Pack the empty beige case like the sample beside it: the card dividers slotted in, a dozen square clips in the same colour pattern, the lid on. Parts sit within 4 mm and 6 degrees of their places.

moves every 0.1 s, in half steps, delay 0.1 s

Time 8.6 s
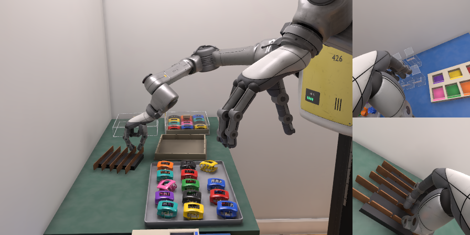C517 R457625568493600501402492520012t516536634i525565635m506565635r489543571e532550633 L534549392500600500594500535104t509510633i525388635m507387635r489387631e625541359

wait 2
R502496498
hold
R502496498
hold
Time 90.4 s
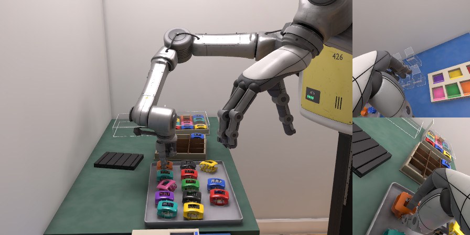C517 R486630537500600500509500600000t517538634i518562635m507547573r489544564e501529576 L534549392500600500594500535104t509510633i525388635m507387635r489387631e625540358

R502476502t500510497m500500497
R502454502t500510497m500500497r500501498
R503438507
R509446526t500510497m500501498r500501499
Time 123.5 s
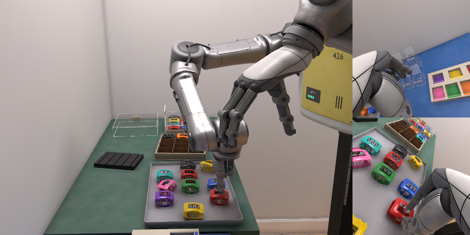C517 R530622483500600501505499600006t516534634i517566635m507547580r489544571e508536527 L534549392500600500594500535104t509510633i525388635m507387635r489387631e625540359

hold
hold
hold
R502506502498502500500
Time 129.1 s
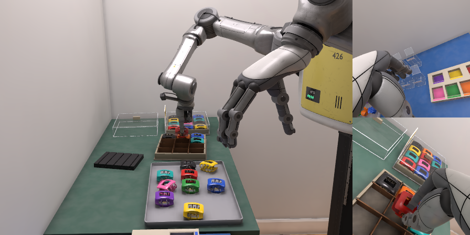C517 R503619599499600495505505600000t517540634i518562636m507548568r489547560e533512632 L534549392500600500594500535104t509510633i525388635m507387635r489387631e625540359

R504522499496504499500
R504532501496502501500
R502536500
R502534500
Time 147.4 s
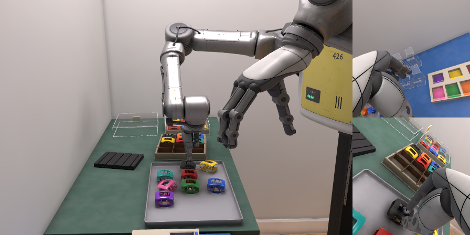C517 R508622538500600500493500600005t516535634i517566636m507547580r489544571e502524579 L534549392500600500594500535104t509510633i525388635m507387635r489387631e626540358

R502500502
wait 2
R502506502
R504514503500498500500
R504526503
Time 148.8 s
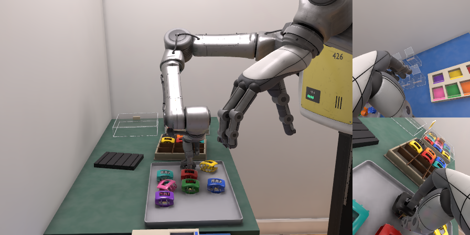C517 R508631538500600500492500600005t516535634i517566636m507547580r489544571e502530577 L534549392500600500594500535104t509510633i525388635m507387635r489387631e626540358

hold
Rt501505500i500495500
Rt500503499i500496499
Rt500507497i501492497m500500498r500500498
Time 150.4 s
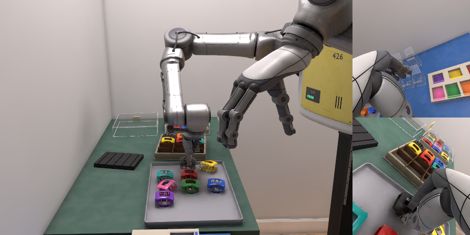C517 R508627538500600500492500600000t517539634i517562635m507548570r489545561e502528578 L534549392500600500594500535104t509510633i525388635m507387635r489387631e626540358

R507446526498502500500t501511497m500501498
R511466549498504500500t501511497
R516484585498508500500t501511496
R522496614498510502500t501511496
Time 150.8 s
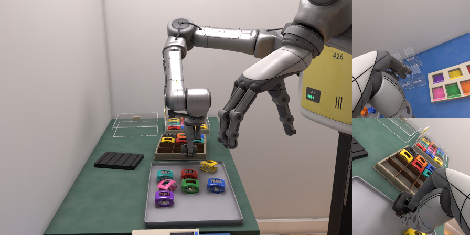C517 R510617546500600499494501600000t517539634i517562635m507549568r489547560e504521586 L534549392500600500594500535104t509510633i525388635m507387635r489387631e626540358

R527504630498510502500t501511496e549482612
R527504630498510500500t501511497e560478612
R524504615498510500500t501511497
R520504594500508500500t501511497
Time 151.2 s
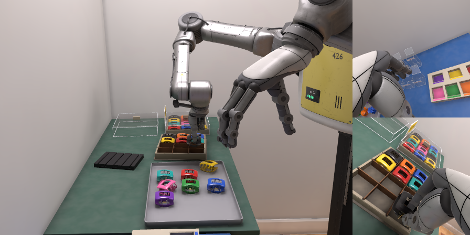C517 R515618573499600496501504600000t517539634i517562635m507549568r489547560e515516611 L534549392500600500594500535104t509510633i525388635m507387635r489387631e626540358

R514504562500504500500t501511496
R508502530500502500500t501511496
R504500511t501511496
Rt500511497
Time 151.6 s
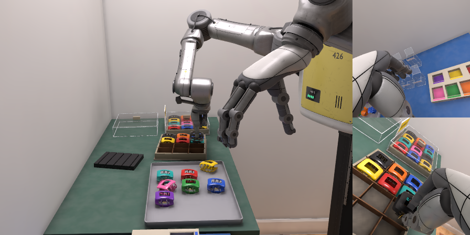C517 R518619585499600495504505600000t517539634i517562635m507549568r489547560e525515624 L534549392500600500594500535104t509510633i525388635m507387635r489387631e625540358

Rt500511497
Rt500511497
Rt500511496
Rt500511496
R500498498t500511496
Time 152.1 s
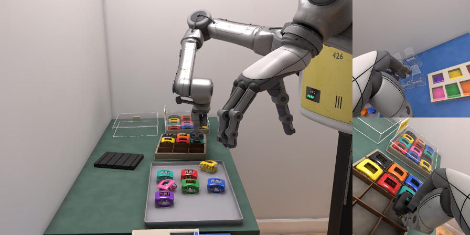C517 R518619585499600496505504600000t517539634i517562635m507549568r489547560e525515625 L534549392500600500594500535104t509510633i525388635m507387635r489387631e625540359

Rt500511497
Rt500511497
Rt500511497
Rt500511496
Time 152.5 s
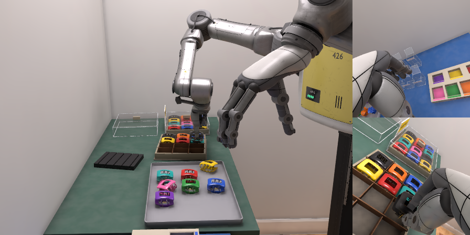C517 R518619584499600496505504600000t517539634i517562635m507549568r489547560e525515624 L534549392500600500594500535104t509510633i525388635m507387635r489387631e625540359

Rt500511496
R502502500t500511496
R502508500t500511497
R502516500t500511497
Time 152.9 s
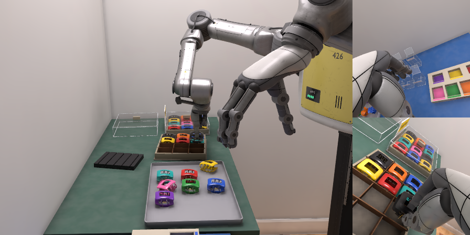C517 R518620584499600496505504600000t517539634i517562635m507549568r489547560e525515624 L534549392500600500594500535104t509510633i525388635m507387635r489387631e625540359

R502526500500500502500t500511497
R502534500t500511496
R504536501t500511496
R502530500t500511496
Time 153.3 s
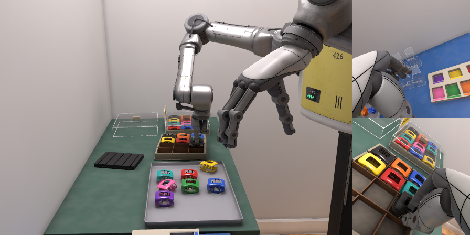C517 R518626584498600496505504600000t517539634i517562635m507549568r489547560e523518622 L534549392500600500594500535104t509510633i525388635m507387635r489387631e625540359

R502518502t500511497
R503508505t500511497
R504502503t500511497
R502500500t500511496
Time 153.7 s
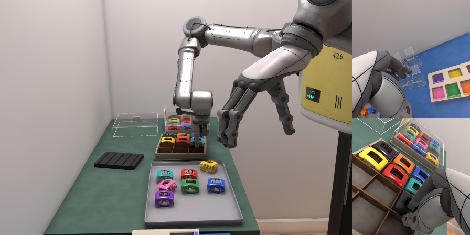C517 R518630585498600496505504600000t517539634i517562635m507549568r489547560e521521621 L534549392500600500594500535104t509510633i525388635m507387635r489387631e625540359

Rt500511496
Rt500511496
Rt500506498i501494498
Rt500501500i500499500
Rt500499500i500501500
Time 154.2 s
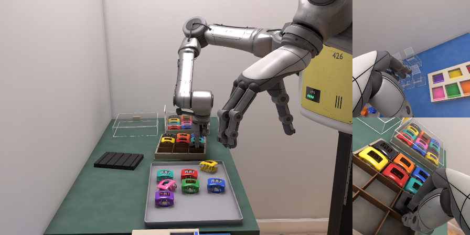C517 R518630585498600496505504600000t517539634i517562635m507549568r489547560e521521621 L534549392500600500594500535104t509510633i525388635m507387635r489387631e625540359

hold
Rt500499500i500501500
Rt500499500
Rt499496500i499504500
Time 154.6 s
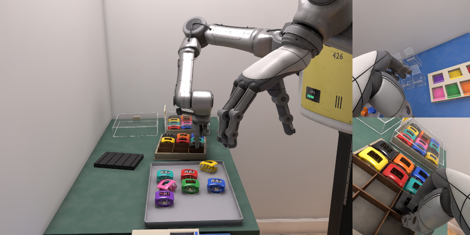C517 R518630585498600496505504600003t516537634i517564636m507549568r489547560e521521621 L534549392500600500594500535104t509510633i525388635m507387635r489387631e625540359

Rt499495500i499505499
Rt499496500i499504500m500500501r500499501
Rm500499505r500498505
Rr500497507
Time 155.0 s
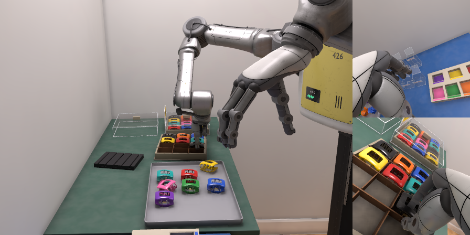C517 R518630585498600496505504600009t516533634i516568635m507549568r489547560e521521621 L534549392500600500594500535104t509510633i525388635m507387635r489387631e625540359

R502494502m500499508r500497507
R503486505m500500504r500499506
R502474509m500500503e511480508
R502466513t500501500i500498500m500500505r500500503e517474516
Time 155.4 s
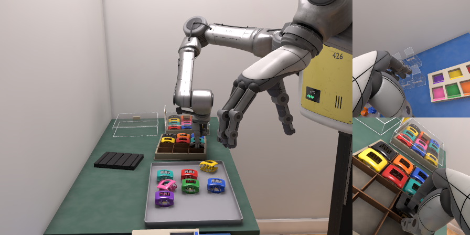C517 R518629585498600496505504600010t516532634i516569636m507547575r489543569e522521622 L534549392500600500594500535104t509510633i525388635m507387635r489387631e625540359

R503460515500502500500t500505499i501494499m500500504r500500501e521474516
R499464504500508500500t500501500i500498500m500500504e513482509
R493478484500516500500t500501500i500497500
R483490460502532498500i500501500
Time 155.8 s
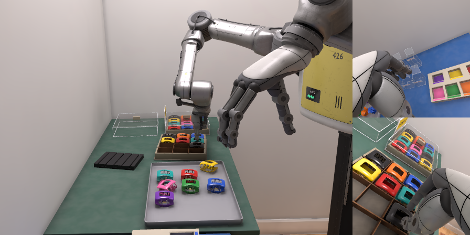C517 R518621587498600496507505600005t516535634i517565635m507547579r489543571e526515625 L535549392500600500594500535104t509510633i525388635m507387635r489387631e625540358

R474496436502548498500
R469500419500560498500
R467500410500566500500
R465498408500568500500
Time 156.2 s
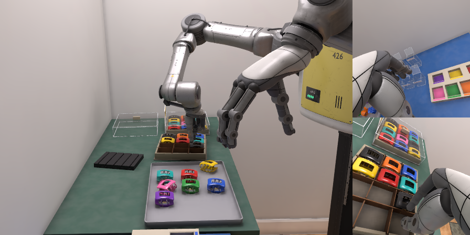C517 R512620574498600498540503592006t516534634i517566635m507547580r489543571e517519615 L534549392500600500594500535104t509510633i525388635m507387635r489387631e625540359

R465500410500568500500e463526438
R465500410498568500500
R465498408498568500500
R465498410498568500500
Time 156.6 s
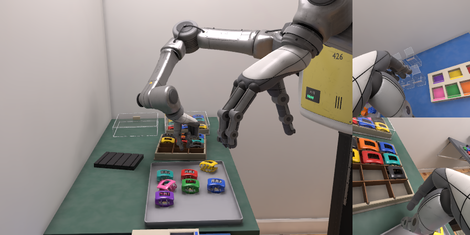C517 R504620554498600500580502560006t516534634i517566635m507547580r489543571e509525602 L534549392500600500594500535104t509510633i525388635m507387635r489387631e625540359

R465500410498568500500
R465502410498568502500
R464502411498568502500
R464504411498568502500
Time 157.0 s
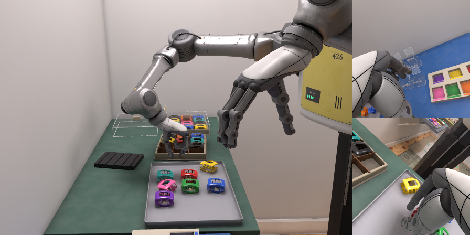C517 R496620534499600502599501512006t516534634i517566635m507547580r489543571e505532593 L534549392500600500594500535104t509510633i525388635m507387635r489387631e626540358

R464506411496568501500e489528465
R467506418496562501500e494520470
R473508431498554502500
R481508449498540502500
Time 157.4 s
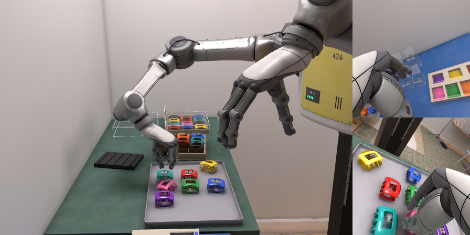C517 R488621514500600501593500463006t516534634i517566635m507547580r489543571e503537585 L534549392500600500594500535104t509510633i525388635m507387635r489387631e626540358

R489506473498524502500
R496500491498510502500
hold
R502498502
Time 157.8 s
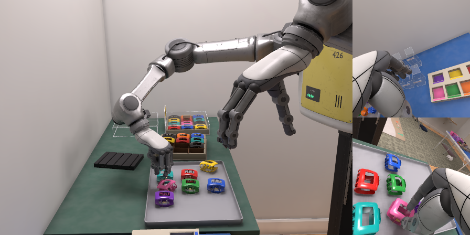C517 R485622507501600501584500445006t516534634i517566635m507547580r489543571e503539583 L534549392500600500594500535104t509510633i525388635m507387635r489387631e626539358

hold
R502500500
R502504500
R502510502500502502500
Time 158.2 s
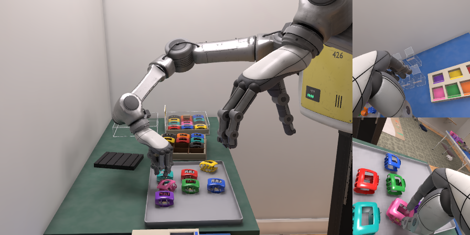C517 R485623506500600500584500445006t516534634i517566635m507547580r489543571e503539583 L534549392500600500594500535104t509510633i525388635m507387635r489387631e626539358

R502518502
R502530502
R502532502
R502524502
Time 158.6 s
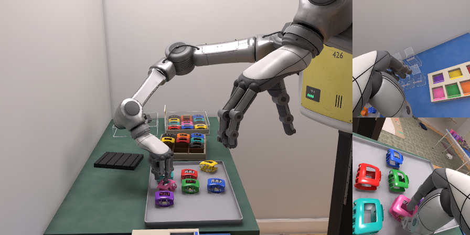C517 R485628507500600500583500444006t516534634i517566635m507547580r489543571e503542583 L534549392500600500594500535104t509510633i525388635m507387635r489387631e626539358

R504512501
hold
hold
Rt500503500i500498500
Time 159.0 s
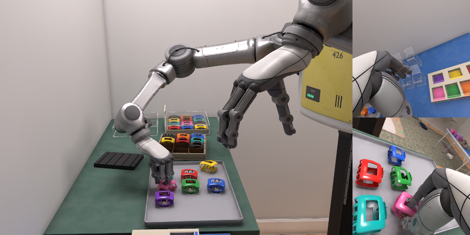C517 R485631507500600500583500445006t516534634i517566635m507547580r489543571e503544582 L534549392500600500594500535104t509510633i525388635m507387635r489387631e626539358

Rt501504500i500496500
Rt501504500
Rt501504500i501496500
Rt500501499i500498499
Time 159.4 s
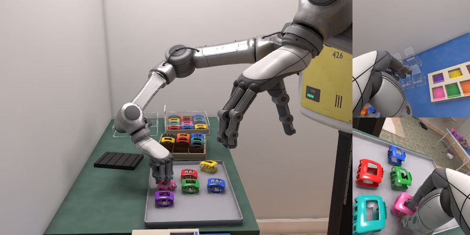C517 R485631507500600500583500444002t516537634i517563636m507547580r489543571e503544582 L534549392500600500594500535104t509510633i525388635m507387635r489387631e626539358

Rt500506498i501494498m500500498r500500499
Rt501510497i502490497m500500496r500500497
Rt501511497i502490497
Rt501511497m500500497r500500497
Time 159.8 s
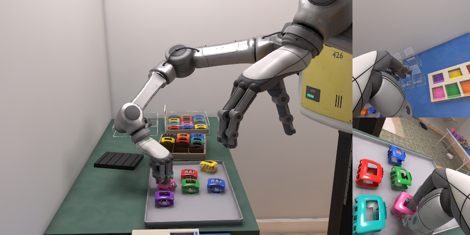C517 R485630507500600500583500444000t517538634i518562635m507547578r489544569e503544582 L534549392500600500594500535104t509510633i525388635m507387635r489387631e626539358

Rt501511497i501490497m500500497r500500497
Rt501511497m500500497r500500497
Rt501510497i501490496m500500497r500500497
Rt501510497m500500497r500501497
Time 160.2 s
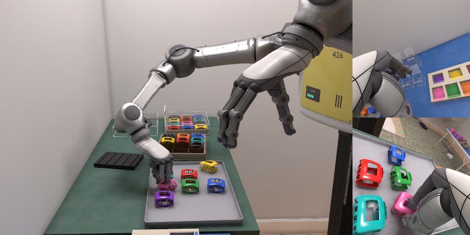C517 R485630507500600500583500444000t517539634i517562635m507547574r489544566e503544582 L534549392500600500594500535104t509510633i525388635m507387635r489387631e626539358

R502494502
R502486502t501511497m500500497r500501497
R502468502
R502446502t501510497m500500497r500501498
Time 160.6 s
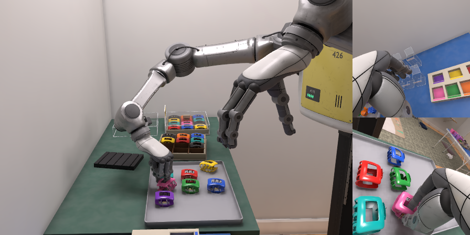C517 R485628507500600500583501444000t517539634i517562635m507548571r489545562e503543582 L534549392500600500594500535104t509510633i525388635m507387635r489387631e626539358

R502438509500494500500
R508454524500482500500t501510497m500501498r500502499
R510476545500468498500
R514490566500452498500
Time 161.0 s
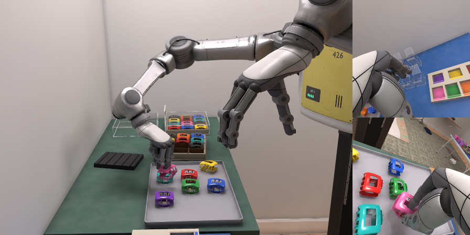C517 R486618510499600500588501453000t517539634i517562635m507548568r489546561e503536585 L535549392500600500594500535104t509510633i525388635m507387635r489387631e626539358

R519498581502440500500
R521500588502434502500
R521498590502430500500
R521498592502430500500
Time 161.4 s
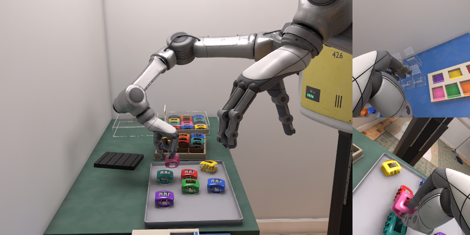C517 R490617527498600499600502496000t517539634i517562635m507549568r489547560e504533590 L534549392500600500594500535104t509510633i525388635m507387635r489387631e626539358

R519500589502432500500e507472518
R521500592504430501500e510468522
R521498590504430503500
R521498592502430500500
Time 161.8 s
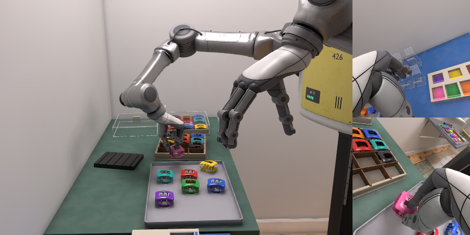C517 R494617547497600499588503547000t517539634i517562635m507549568r489547560e507527596 L534549392500600500594500535104t509510633i525388635m507387635r489387631e626540358

R519498591502432500500
R519500591502432500500
R519502589500432500500
R521504590500432500500
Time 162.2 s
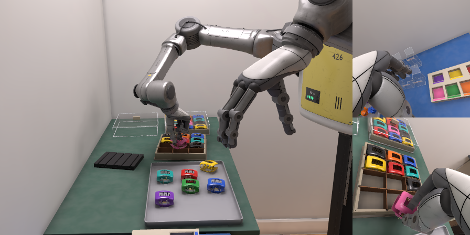C517 R498617566497600497553504585000t517539634i517562635m507549568r489547560e512521607 L534549392500600500594500535104t509510633i525388635m507387635r489387631e625540358

R520506583502436502500
R517504571502446502500t501510497e536478546
R512504551500460500500t501510497
R508502530500476500500t501510497
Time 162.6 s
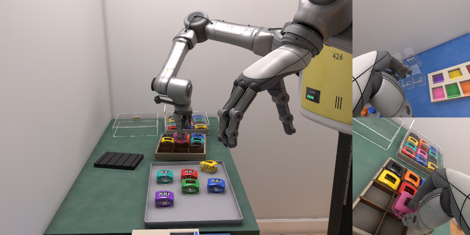C517 R501618583498600495512505599000t517539634i517562635m507549568r489547560e521515620 L534549392500600500594500535104t509510633i525388635m507387635r489387631e625540358

R503502515502490500500t501510497
R501500504t501510497
R502498500t501510497
R502498500500500500500t501510497
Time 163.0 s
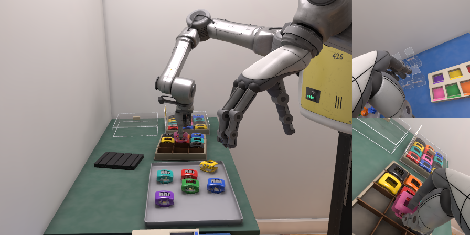C517 R502619586499600495505505600000t517539634i517562635m507549568r489547560e524514623 L534549392500600500594500535104t509510633i525388635m507387635r489387631e625540359

R502498500t501510497
R502500500t501510497
R504506501500502500500t501510497
R504516499502504500500t501510497
R502528498t501510497
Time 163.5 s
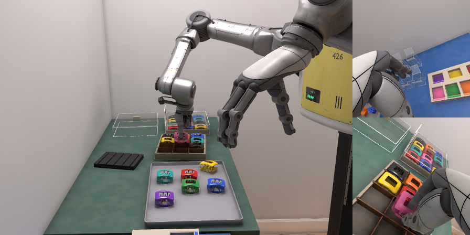C517 R502620586499600495506505600000t517539634i517562635m507549568r489547560e524515623 L534549392500600500594500535104t509510633i525388635m507387635r489387631e625540359

R502534500t501510497
R502534500t501510497
R504530503t501510497
R504520503t501510497
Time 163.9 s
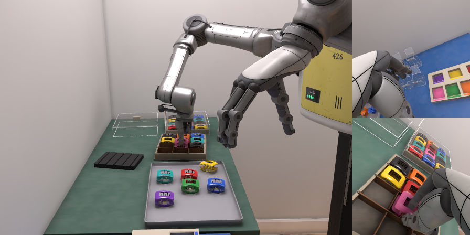C517 R502628586499600496506504600000t517539634i517562635m507549568r489547560e521519620 L534549392500600500594500535104t509510633i525388635m507387635r489387631e625540359

R501508504t501510497
Rt501510497
Rt501510497
R502498500t501510497
Rt501510497
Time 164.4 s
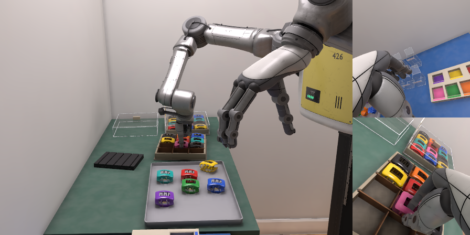C517 R502630586499600496506504600000t517539634i517562635m507549568r489547560e520521620 L534549392500600500594500535104t509510633i525388635m507387635r489387631e625540359

Rt500506498i501494498
Rt500501500i500499500
Rt500499500i500501500
hold
Rt500499500i500501500
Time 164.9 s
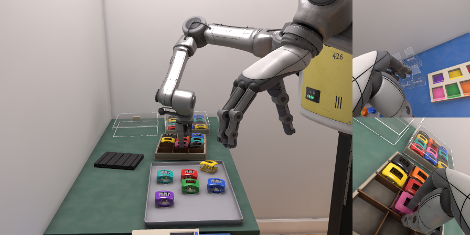C517 R502630586499600496506504600002t516538634i517564635m507549568r489547560e520521620 L534549392500600500594500535104t509510633i525388635m507387635r489387631e625540358

Rt500499500
Rt499496500i499504500
Ri499504499
Ri500503500m500500502r500499502
